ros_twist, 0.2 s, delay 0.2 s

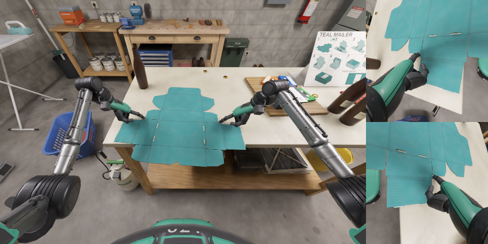R 488 -263 916, -21 -26 -94, 58 74 -33, 0, tips 32 83 87, 29 143 97, 6 40 64, -10 38 59, -21 37 55. L 509 281 916, -19 26 -94, -59 74 33, 0, tips 32 -83 88, 27 -145 95, 5 -40 64, -9 -37 59, -21 -37 55. Base. Head 0 45. Camera 101 0 1385, 67 0 -74, 0 -100 0

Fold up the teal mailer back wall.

right_twist: {linear: {x: -0.002, y: 0.001, z: 0.000}, angular: {x: 0.00, y: 0.00, z: 0.00}}
right_gripper: {position: 0.000}
right_thumb: {thumb_x: 0.000, thumb_y: 0.000, thumb_z: 0.000}
right_index: {index_x: -0.026, index_y: 0.043, index_z: -0.047}
right_middle: {middle_x: 0.000, middle_y: 0.000, middle_z: 0.000}
right_ring: {ring_x: 0.000, ring_y: 0.000, ring_z: 0.000}
right_little: {little_x: 0.000, little_y: 0.000, little_z: 0.000}
left_twist: {linear: {x: -0.004, y: 0.002, z: 0.001}, angular: {x: 0.00, y: 0.00, z: 0.00}}
left_gripper: {position: 0.000}
left_thumb: {thumb_x: 0.000, thumb_y: 0.000, thumb_z: 0.000}
left_index: {index_x: 0.006, index_y: 0.016, index_z: 0.019}
left_middle: {middle_x: 0.000, middle_y: 0.000, middle_z: 0.000}
left_ring: {ring_x: 0.000, ring_y: 0.000, ring_z: 0.000}
left_little: {little_x: 0.000, little_y: 0.000, little_z: 0.000}
cmd_vel: {linear: {x: 0.000, y: 0.000}, angular: {z: 0.00}}
head: {pan: 0.00, tilt: 0.00}
